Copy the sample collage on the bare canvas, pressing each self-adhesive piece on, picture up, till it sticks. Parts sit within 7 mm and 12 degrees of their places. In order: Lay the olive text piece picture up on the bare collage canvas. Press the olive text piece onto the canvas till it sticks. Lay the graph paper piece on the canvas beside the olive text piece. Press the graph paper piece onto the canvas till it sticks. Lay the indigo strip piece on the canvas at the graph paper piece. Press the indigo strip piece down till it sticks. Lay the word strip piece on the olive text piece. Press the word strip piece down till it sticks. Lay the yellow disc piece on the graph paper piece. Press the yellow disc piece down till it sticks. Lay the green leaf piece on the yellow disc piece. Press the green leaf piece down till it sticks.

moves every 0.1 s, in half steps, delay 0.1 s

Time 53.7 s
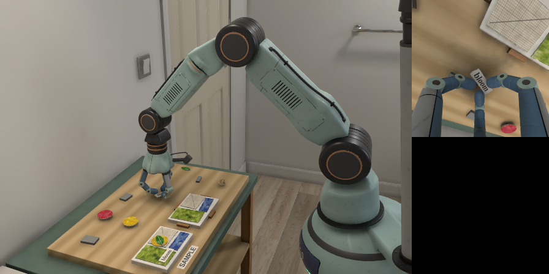C522 R459660525500600500457500410019t500482632i518510633m487506632e517539495

R518478481497544500500
R525484476497556500500
R530492473500566500500
R530498470500572500500
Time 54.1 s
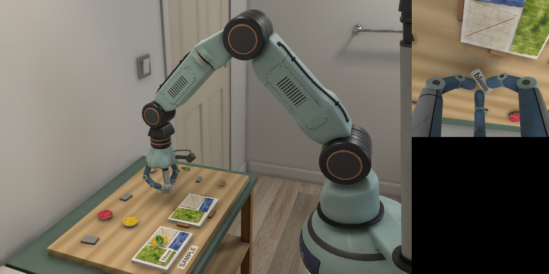C522 R463655521500600499431499428019t500482632i518510633m487506632e522535492

R530500470499572498500
R530500473497572500500
R530502473497572500500
R531500472499572498500
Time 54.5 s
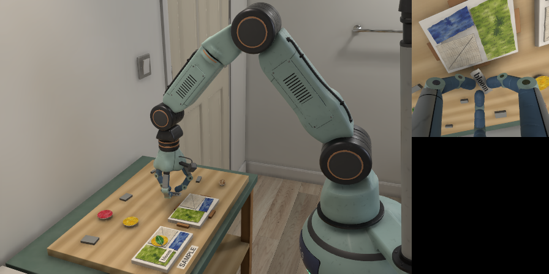C522 R469655515500600500403500474019t500482632i518510633m487506632e526531489

R530500470500572500500
R530500470500572500500
R531500472498574501500
R530500473498572501500
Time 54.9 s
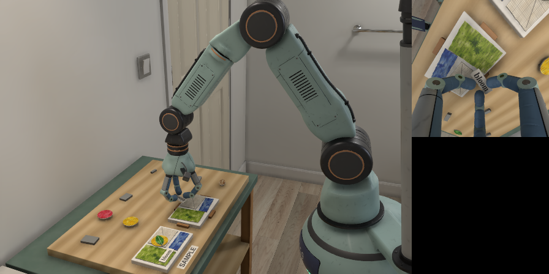C522 R476655508500600500404500528019t500482632i518510633m487506632e530527486

R531500472497572500500
R530500470499572498500
R530502470499572498500
R530504473498572501500
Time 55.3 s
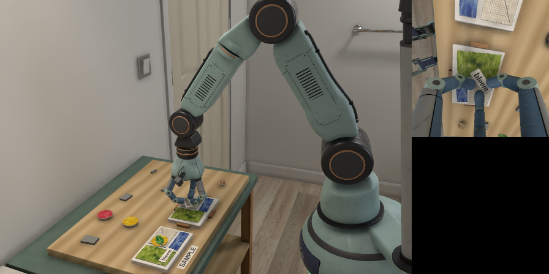C522 R482655502499600500432499573019t500482632i518510633m487506632e535524483

R528508474498566501500
R525512476499556498500
R517516482499542498500
R512518489500530500500
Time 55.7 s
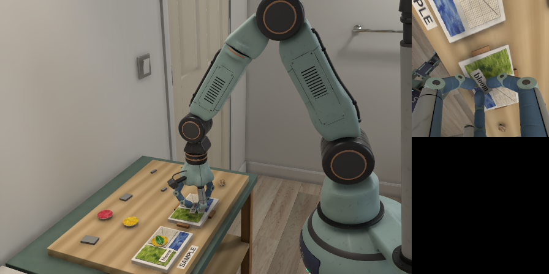C522 R488656496499600500475499597019t500482632i518510633m487506632e537523480

R506514495500516500500
R502510499
hold
hold
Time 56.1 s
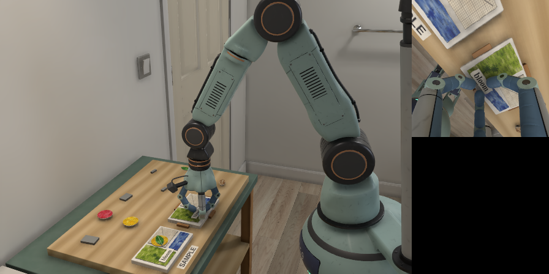C522 R490660495500600501489499599019t500482632i518510633m487506632e536523480

R500500500
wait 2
R504504502
R506506505498498501500
R505508504
